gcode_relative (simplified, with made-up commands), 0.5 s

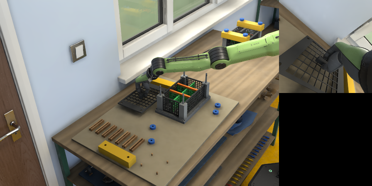R 433 -760 63, -9 0 -100, 2 -100 -1, 9, tips 15 35 124, 24 59 125, 6 59 125, -10 42 57. Base. Camera 1543 197 1037, -62 -55 -55, -63 77 -6

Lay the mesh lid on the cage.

G91 G1 X-0.7 Y-0.1 Z55.6 A0.0 B0.0 C0.0 S0.0
M100 (ring) 0.0 1.7 -1.4
